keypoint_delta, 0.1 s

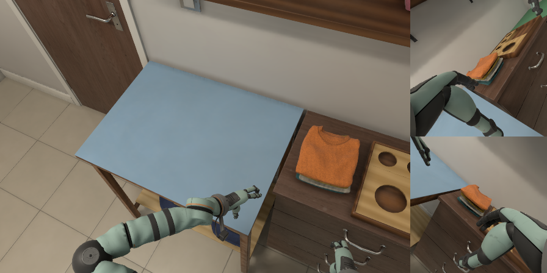R 251 967 214, -9 98 19, 36 -14 92, 64, tips 13 1 105, 18 77 105, 3 77 105. L 34 990 388, 30 95 11, -74 31 -59, 81, tips 13 10 103, 18 -90 104, 4 -90 105. Base. Camera 1125, -8 83 55, 100 10 0

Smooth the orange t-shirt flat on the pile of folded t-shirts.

done
